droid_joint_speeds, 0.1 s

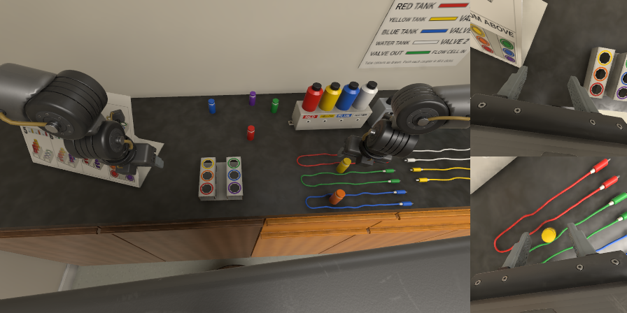R joints 96 62 -122 126 -64 -37 -6, 447 -426 86, 37 -17 -91, -42 -91 0, 62. L joints 104 30 -117 133 -68 -24 1, 457 201 147, 34 -5 -94, -15 -99 0, 70. Torso joints 914. Base. Head -7 56. Camera 121 -9 642, 55 -7 -83, -12 -99 0

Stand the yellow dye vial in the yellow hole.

[-0.25, -0.10, -0.01, -0.13, 0.20, -0.16, -0.08, 0.43, 0.00, 0.00, 0.00, -0.01, 0.00, 0.00, -0.01, 0.37, -0.001, 0.000, 0.000, 0.00, 0.00, 0.00]
